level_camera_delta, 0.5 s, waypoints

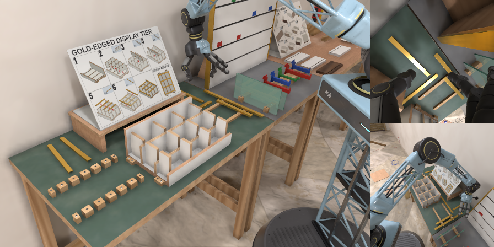R 93 651 1419, 18 98 0, 98 -18 8, 79, tips 0 -53 176, 30 125 156, 0 50 178, -30 119 162. Base. Camera 768, 2 55 84, 100 -3 0

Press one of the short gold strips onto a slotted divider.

R500551506502506500499t500501500i500499500m500501500r500502498 B500500500
